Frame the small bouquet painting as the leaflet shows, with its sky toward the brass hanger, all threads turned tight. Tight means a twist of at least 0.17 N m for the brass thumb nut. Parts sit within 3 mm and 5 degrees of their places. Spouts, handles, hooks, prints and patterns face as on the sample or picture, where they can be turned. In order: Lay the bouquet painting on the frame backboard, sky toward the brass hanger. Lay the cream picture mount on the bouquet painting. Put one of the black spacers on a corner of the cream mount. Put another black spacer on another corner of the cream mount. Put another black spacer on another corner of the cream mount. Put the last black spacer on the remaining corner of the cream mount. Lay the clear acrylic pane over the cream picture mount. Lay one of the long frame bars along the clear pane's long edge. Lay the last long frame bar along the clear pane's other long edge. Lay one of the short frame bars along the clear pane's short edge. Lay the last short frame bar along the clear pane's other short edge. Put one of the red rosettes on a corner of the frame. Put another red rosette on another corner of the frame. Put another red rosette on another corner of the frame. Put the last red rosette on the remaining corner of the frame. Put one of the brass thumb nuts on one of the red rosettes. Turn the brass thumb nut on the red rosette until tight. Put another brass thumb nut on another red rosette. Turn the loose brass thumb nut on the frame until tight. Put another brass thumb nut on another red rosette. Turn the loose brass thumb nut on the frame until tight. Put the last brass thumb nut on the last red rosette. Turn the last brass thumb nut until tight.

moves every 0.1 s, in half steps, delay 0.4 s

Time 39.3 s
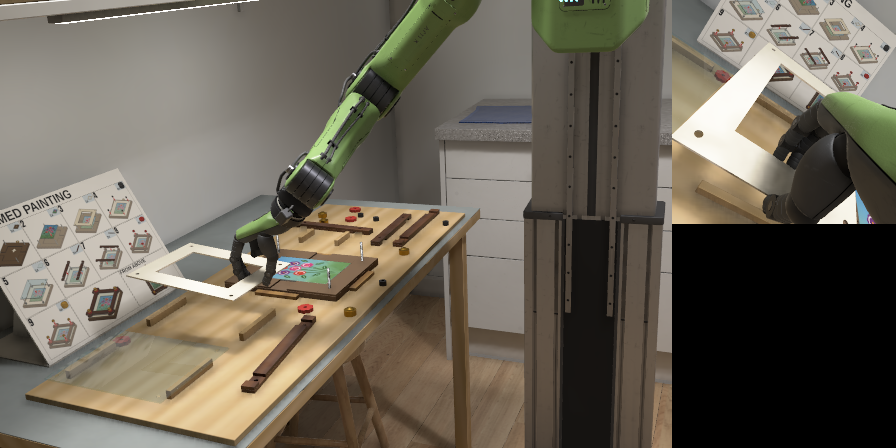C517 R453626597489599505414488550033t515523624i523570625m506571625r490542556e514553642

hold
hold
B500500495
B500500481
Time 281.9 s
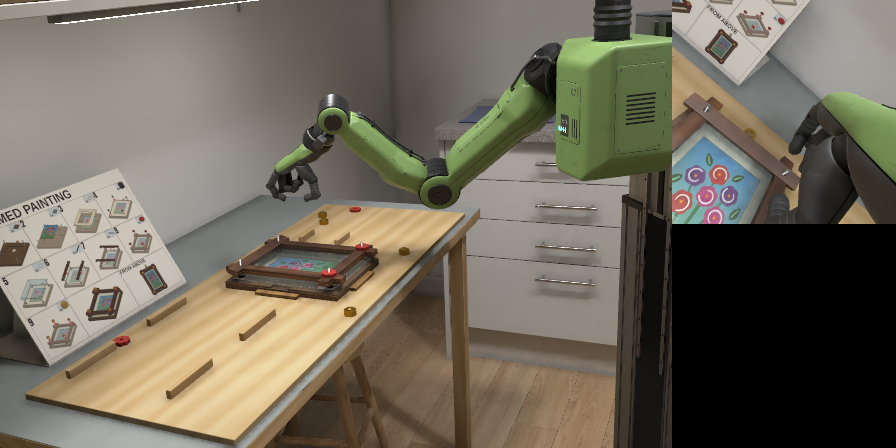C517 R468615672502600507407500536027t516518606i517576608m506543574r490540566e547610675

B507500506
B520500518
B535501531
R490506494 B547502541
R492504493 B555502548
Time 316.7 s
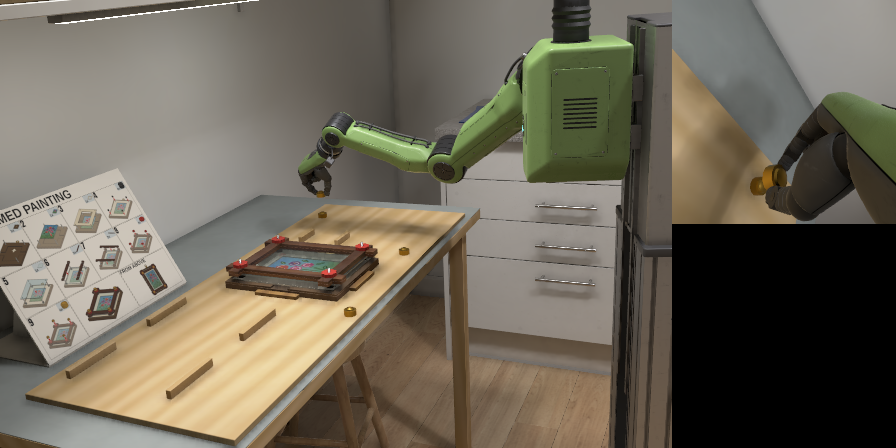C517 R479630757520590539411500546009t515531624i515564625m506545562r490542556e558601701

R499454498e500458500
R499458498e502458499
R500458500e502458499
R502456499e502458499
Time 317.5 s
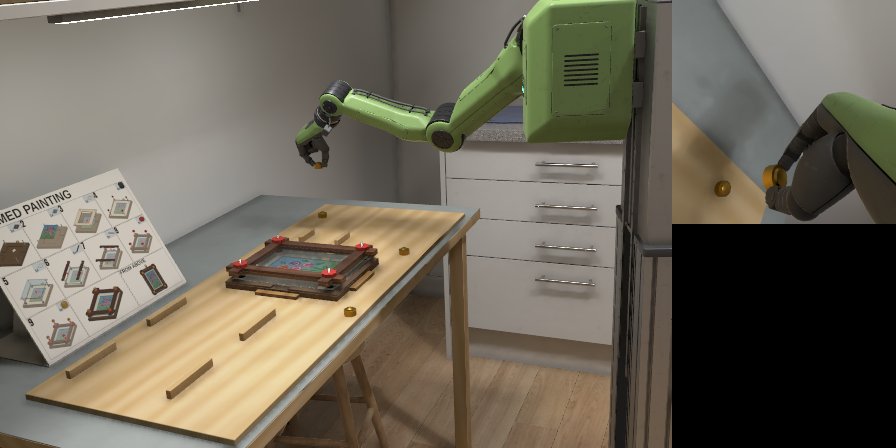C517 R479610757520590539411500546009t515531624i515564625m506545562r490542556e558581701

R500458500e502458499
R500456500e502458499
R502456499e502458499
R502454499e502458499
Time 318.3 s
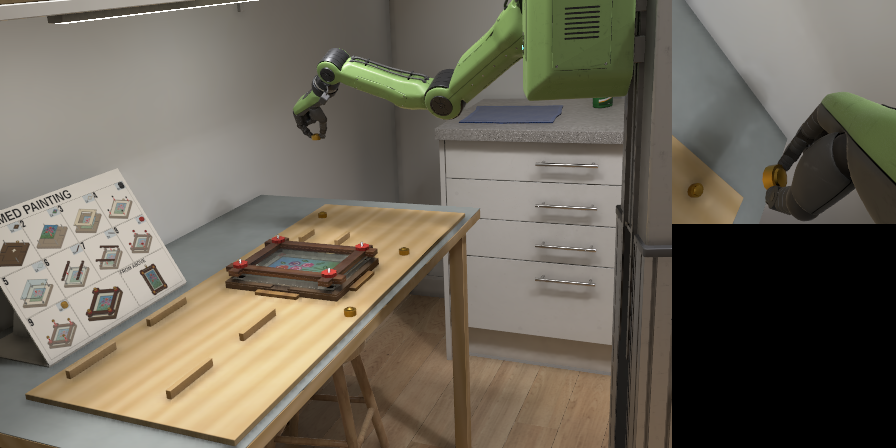C517 R479591757520590539411500546009t515531624i515564625m506545562r490542556e558562701

R500482500e502478499
hold
hold
R500498500
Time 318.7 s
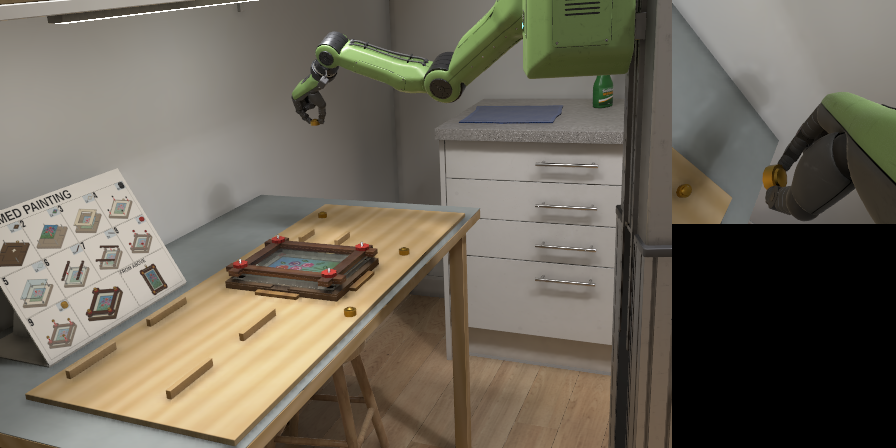C517 R479583757520590539411499546009t515531624i515564625m506545562r490542556e558553701

hold
hold
B500500501
B501500508
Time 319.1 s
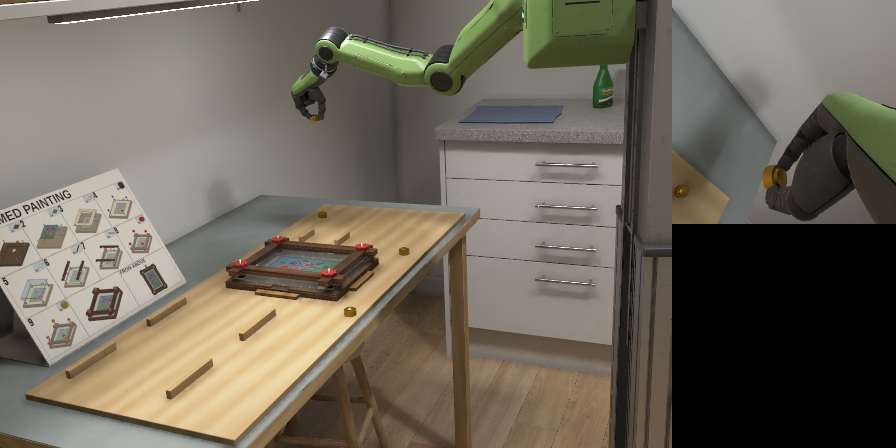C517 R479582757520590539411500546009t515531624i515564625m506545562r490542556e558553701

B503500520
R497500497 B506500534
B508500546
B510500557
R497498497 B511501565
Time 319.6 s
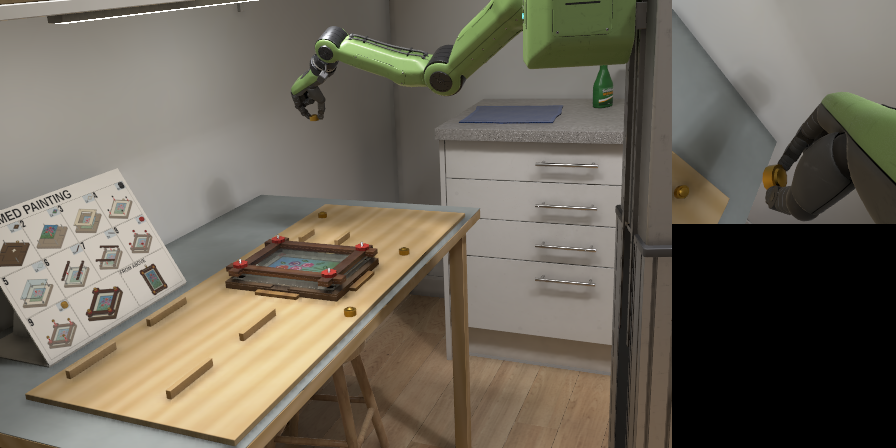C517 R477581755519590540410500544009t515531624i515564625m506545562r490542556e555553700

B512501571
B512501574
B513501576
B513501575
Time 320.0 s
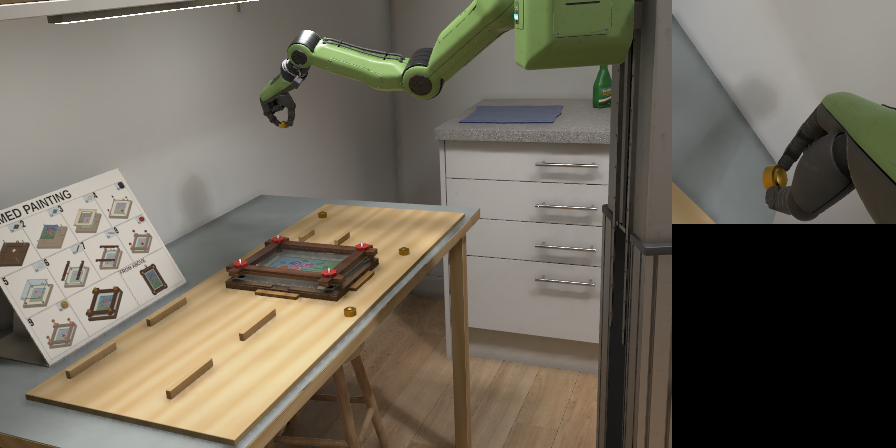C517 R452582733513590542405500531009t515531624i515564625m506545562r490542556e536553689

B512501571
B511501565
B509501556
B508501546
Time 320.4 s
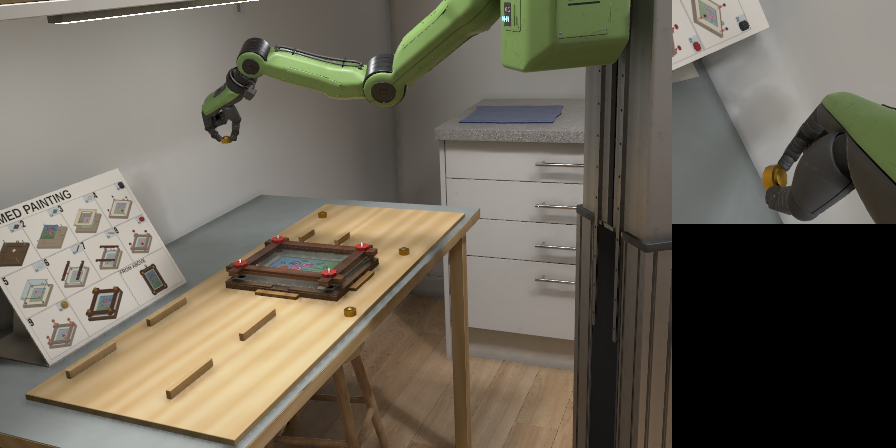C517 R422581694503590544400500508009t515531624i515564625m506545562r490542556e514553670

R501498502 B506500535
B504500522
R501500502
R503498503
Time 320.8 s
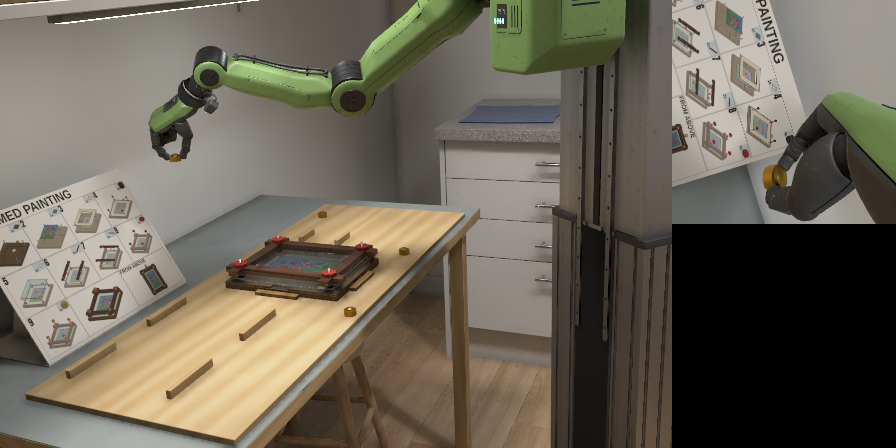C517 R404581657495590544401500490009t515531624i515564625m506545562r490542556e500553652

R503498503
hold
hold
hold
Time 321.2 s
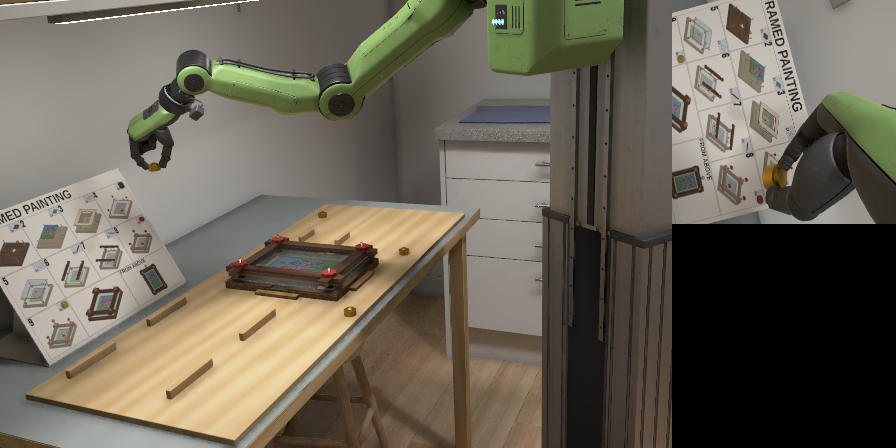C517 R400581646493590544401500484009t515531624i515564625m506545562r490542556e497553648

R513514512500506500500
R529528528499512497500
R544542541499516497500
R552550550501520498500
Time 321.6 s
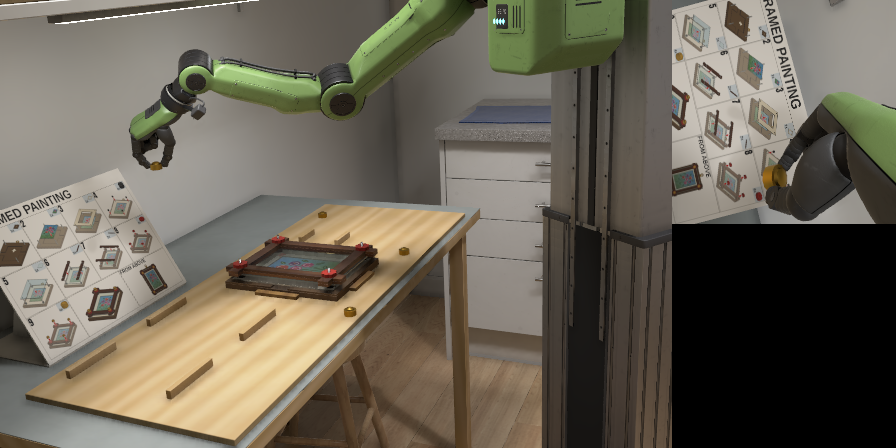C517 R401581647493590544401500485009t515531624i515564625m506545562r490542556e497553648

R557556553501520498500
R559554552501522498500
R561554553501522498500
R561554553500520500500
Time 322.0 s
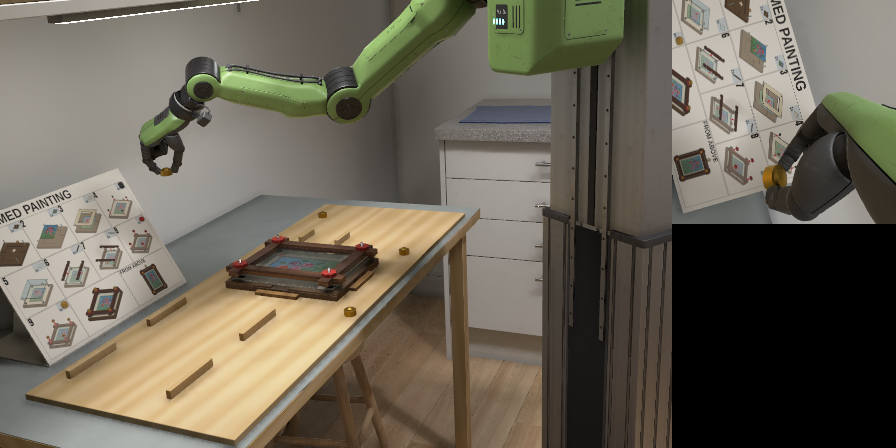C517 R408588653498590544400501494009t515531624i515564625m506545562r490542556e503557655

R561554553502518501500
R561554553502518501500
R559556552500518500500
R559556552500518500500
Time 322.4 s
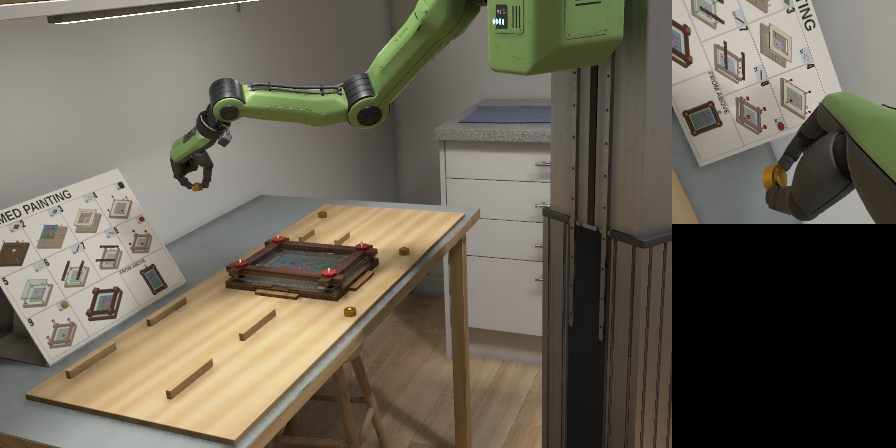C517 R421601665506590544401502510009t515531624i515564625m506545562r490542556e514561666

R562554551500516500500
R562554551500514500500
R561554553500514500500
R560554550499510502500
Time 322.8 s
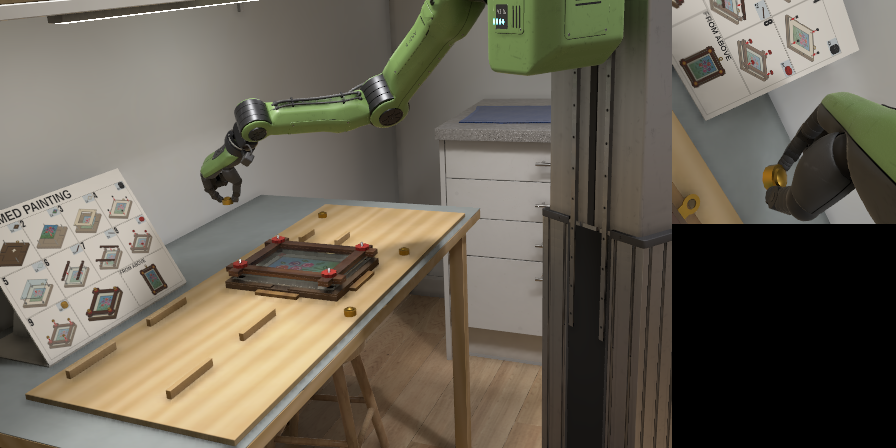C517 R434613676511590543403501523009t515531624i515564625m506545562r490542556e524563675

R552550541499498502500
R539544529500488500500
R523532513500484500500
R510518503500484500500
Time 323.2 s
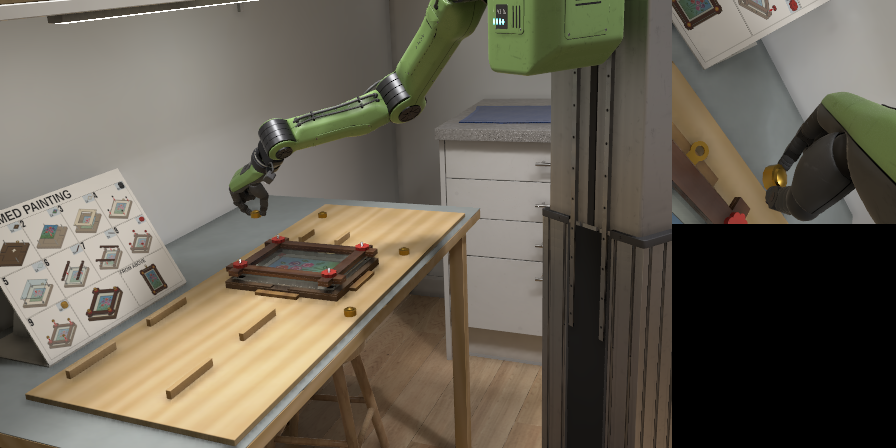C517 R447625688515590542406500534009t515531624i515564625m506545562r490542556e533562683

R503508499500490500500
R499502497500496500500
Rt500513496i502487496r500501500
hold
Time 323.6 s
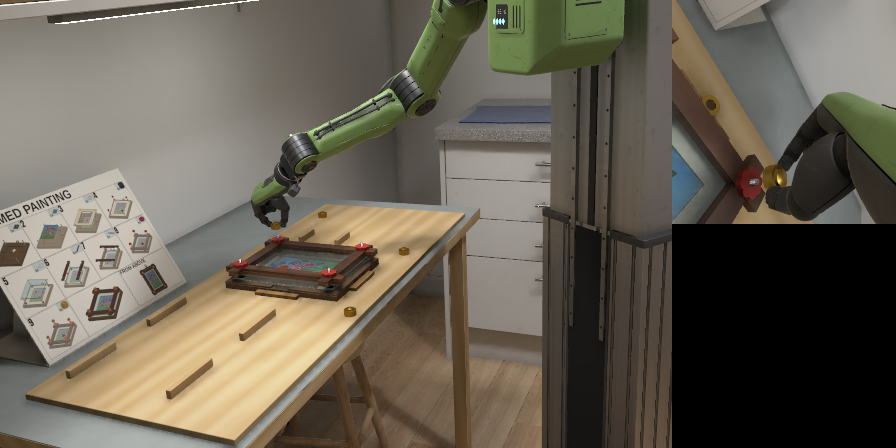C517 R454633693511590542403500526009t515531624i515564625m506545562r490542556e539561687

hold
R500504500500498500500
R500506500500494500500
R499506502500492500500
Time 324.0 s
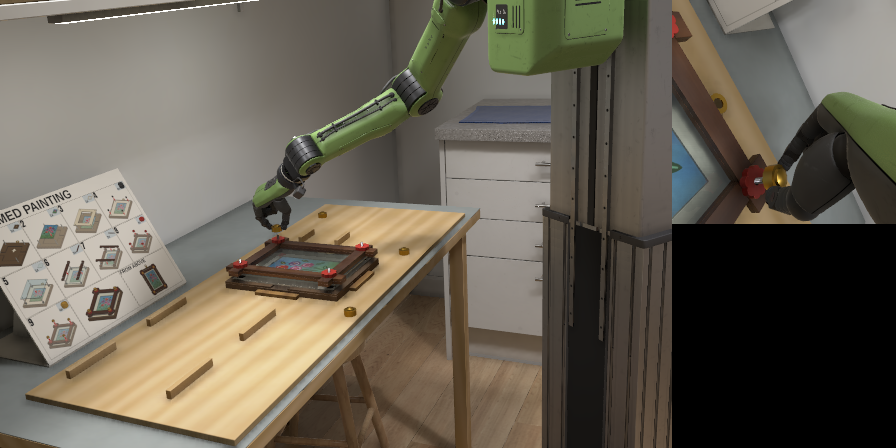C517 R454634693510590543403500522009t515531624i515564625m506545562r490543556e539561687

R499506502500492500500
R500508500500494500500
R502508501500494500500
R500506500500494500500
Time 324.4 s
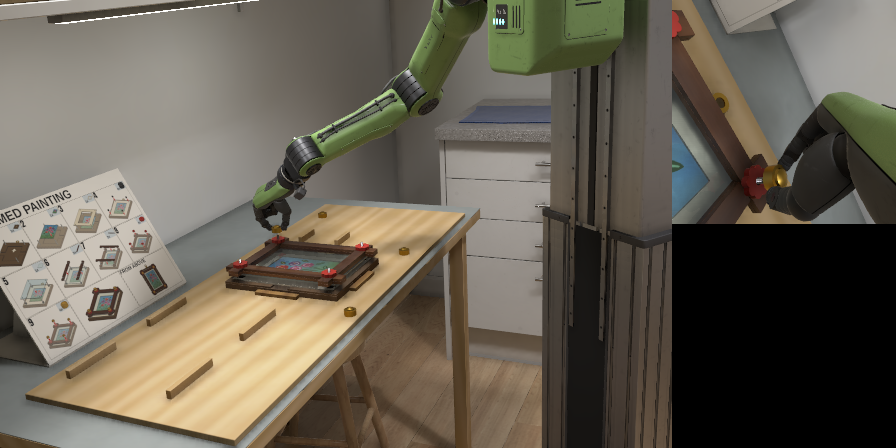C517 R454634693509590543402500520009t515531624i515564625m506545562r490543556e540561688

R500504500500494500500
R501504498500494500500
R502506501500494500500
hold
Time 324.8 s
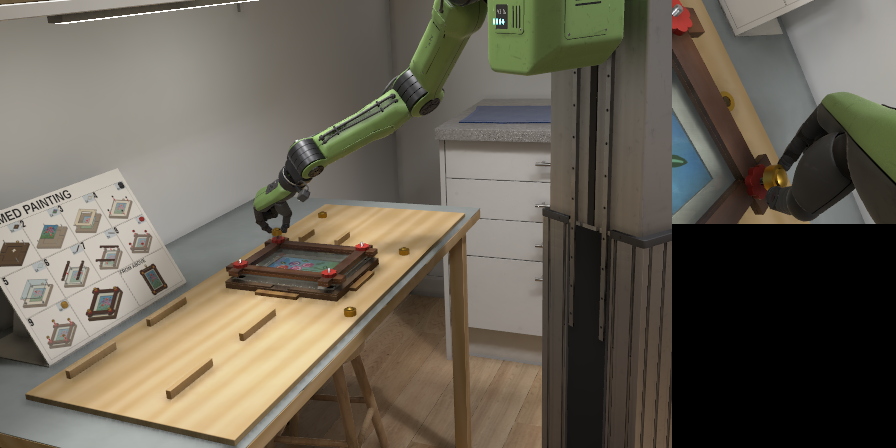C517 R454636693507590543401500515009t514531624i515564625m506545562r490543556e540561688

hold
Rt504513497
hold
R500502500
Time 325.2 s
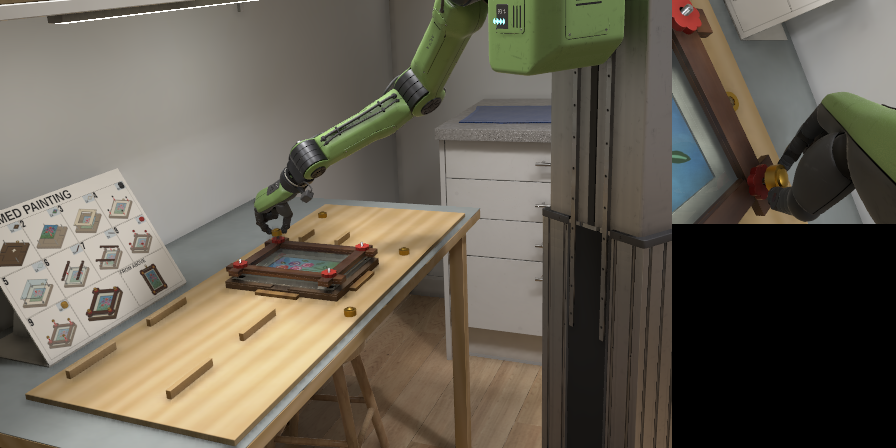C517 R454637693504590544401500511008t513531624i515564625m506545562r490543556e541561688

R499502497500502500500
R499500497
R498500499500502500500
R497502501500502500500t505513496
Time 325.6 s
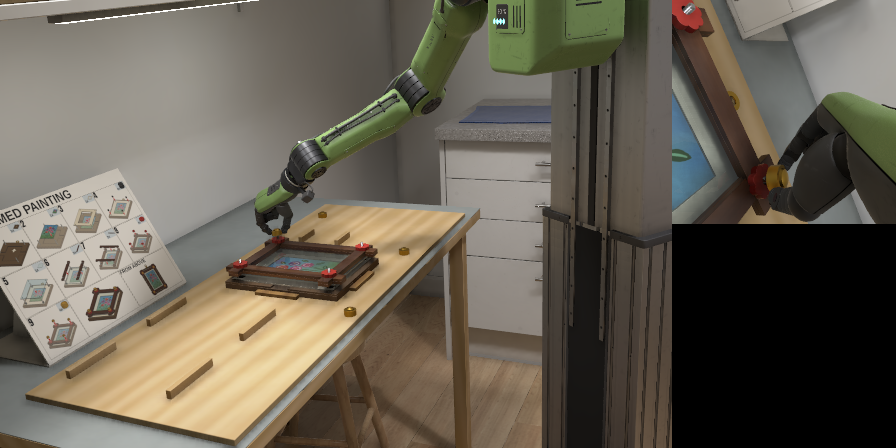C517 R454637693504590544401500510008t513531624i515564625m506545562r490543556e541561688

R499502502
R499502502500502500500
R501502503
hold
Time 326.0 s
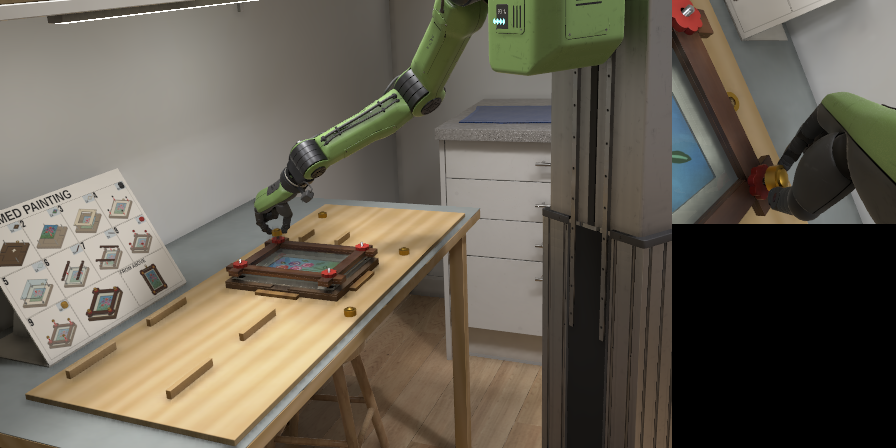C517 R454637693505590544401500512009t513531624i515564625m506545562r490543556e540561688

R502502501500500500500
R503502499500498500500
R501502498
R501502498500498500500
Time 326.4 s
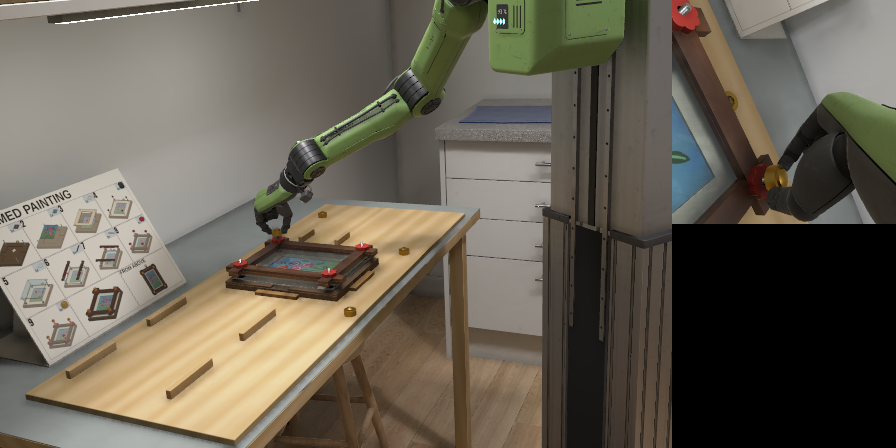C517 R454637693505590543401500512009t514531624i515564625m506545562r490543556e540561688

R499504497
hold
R496500501500502500500
hold
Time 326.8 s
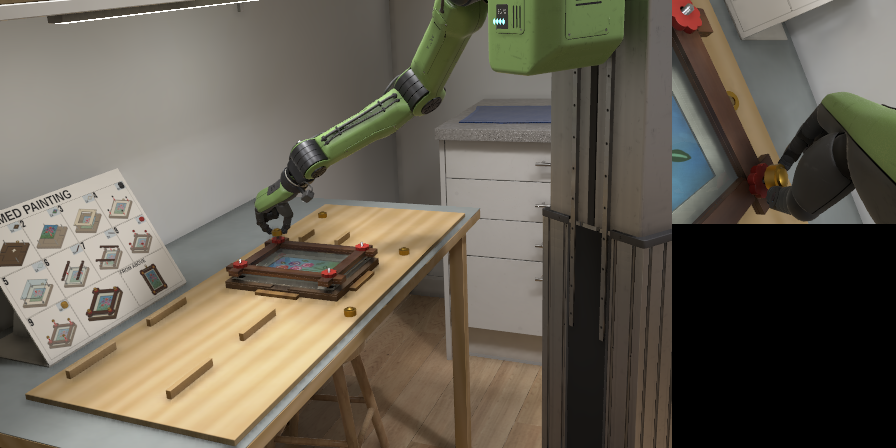C517 R454636693505590544401500511009t514531624i515564625m506545562r490543556e541561688

R497500501
hold
R500500500500498500500
hold
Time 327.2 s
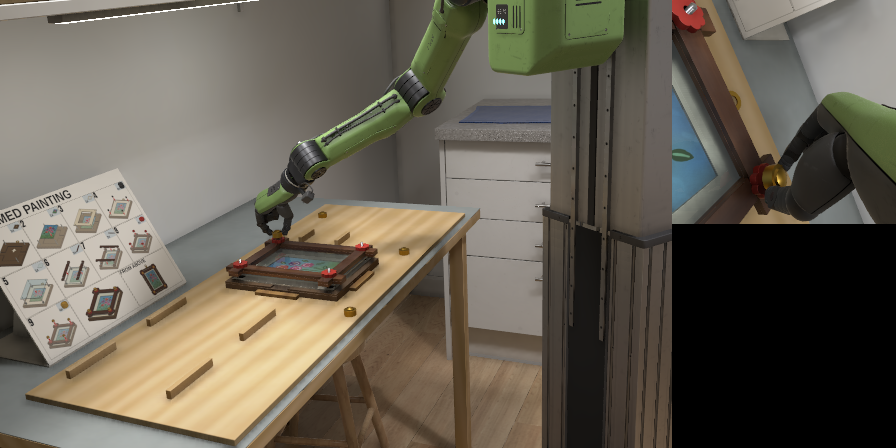C517 R454637693505590543401500512009t516530624i515563625m506545562r490543556e540561688

hold
R498502499499498502500
R498504499499496502500
R498502499500496500500t500514496
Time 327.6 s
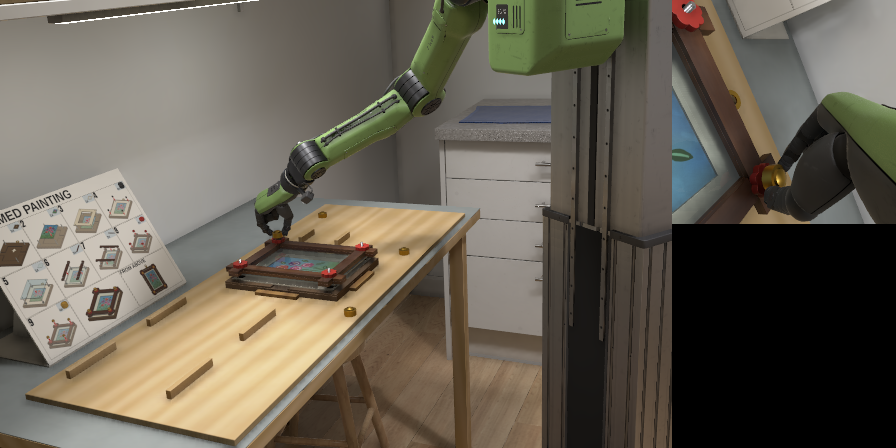C517 R454637693505590544401500511009t517530624i515563625m506545562r490543556e541561688

hold
hold
R497502501496522501500t500517495i502486496
R495500503491546503500
